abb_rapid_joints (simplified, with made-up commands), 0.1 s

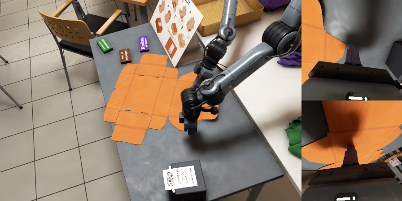R joints 13 -8 -63 53 24 -42 62, 432 102 20, 54 12 -84, 22 94 27, 0. L joints 25 9 0 46 -18 -69 -13, 539 327 36, 1 3 -100, 43 90 3, 0. Torso joints 601. Base. Camera 768 896 1052, -9 -61 -79, -95 29 -11
T_ROB_R: MoveAbsJ [13.0,-7.6,-63.0,53.0,23.5,-41.6,62.2], v10, fine, tool0;
T_ROB_R: g_MoveTo 0.0;
T_ROB_L: MoveAbsJ [24.9,9.3,0.1,45.7,-18.3,-69.3,-12.5], v10, fine, tool0;
T_ROB_L: g_MoveTo 0.0;
Set_torso [600.7];
Set_base [0.0,0.0,0.0];

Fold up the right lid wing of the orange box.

T_ROB_R: MoveAbsJ [12.8,-7.9,-62.8,52.1,22.9,-41.3,62.5], v60, fine, tool0;
T_ROB_L: MoveAbsJ [30.3,8.8,-3.3,35.7,-17.0,-64.3,-15.5], v400, fine, tool0;
